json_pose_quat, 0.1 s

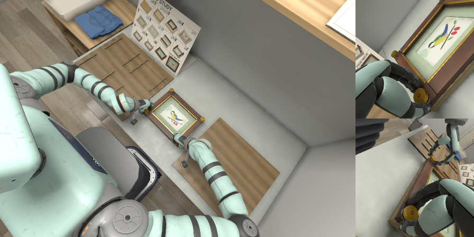R 362 -161 52, 1 -2 -100, 10 99 -2, 27, tips 13 20 104, 20 59 105, 6 60 106. L 371 77 56, -1 -1 -100, -99 12 1, 27, tips 13 -19 104, 20 -60 106, 6 -59 106. Base. Camera 183 -228 871, 31 18 -93, 68 -73 8
{"right": {"position": [0.362, -0.161, 0.052], "rotation": [0.003, 0.051, 0.999, -0.008], "gripper": 0.027, "thumb": [0.013, 0.020, 0.104], "index": [0.020, 0.059, 0.105], "middle": [0.006, 0.060, 0.106]}, "left": {"position": [0.371, 0.077, 0.056], "rotation": [0.008, 0.662, -0.750, 0.000], "gripper": 0.027, "thumb": [0.013, -0.019, 0.104], "index": [0.020, -0.060, 0.106], "middle": [0.006, -0.059, 0.106]}, "base": [0.000, 0.000, 0.000]}

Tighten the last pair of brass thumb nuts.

{"right": {"position": [0.363, -0.159, 0.054], "rotation": [0.001, -0.162, 0.987, -0.002]}, "left": {"position": [0.371, 0.076, 0.055], "rotation": [-0.001, 0.806, -0.592, 0.000], "thumb": [0.012, -0.019, 0.104], "middle": [0.006, -0.060, 0.106]}}
